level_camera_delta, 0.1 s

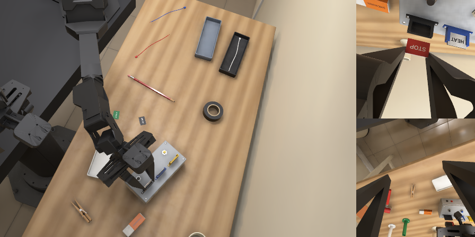R -275 610 223, -3 100 -2, 42 3 91, 66. L 14 711 153, 56 68 -48, 67 -2 75, 26. Camera 810, 11 90 42, 99 -12 0

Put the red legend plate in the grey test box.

R500500500500500500500 L500499499500500500498
